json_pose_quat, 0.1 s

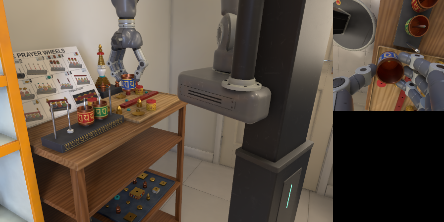R 439 147 193, 0 -1 -100, 88 47 0, 50, tips 0 -34 175, 30 27 177, 0 39 179, -30 27 177. Base. Camera -381 669 396, 71 -62 -34, -65 -76 2
{"arm": {"position": [0.439, 0.147, 0.193], "rotation": [0.003, 0.516, 0.857, -0.003], "gripper": 0.050, "thumb": [0.000, -0.034, 0.175], "index": [0.030, 0.027, 0.177], "middle": [0.000, 0.039, 0.179], "ring": [-0.030, 0.027, 0.177]}, "base": [0.000, 0.000, 0.000]}

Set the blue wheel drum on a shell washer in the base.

{"arm": {"position": [0.426, 0.210, 0.204], "rotation": [0.001, 0.519, 0.855, 0.000], "gripper": 0.035, "thumb": [0.000, -0.028, 0.174], "index": [0.030, 0.028, 0.177], "middle": [0.000, 0.028, 0.177]}}
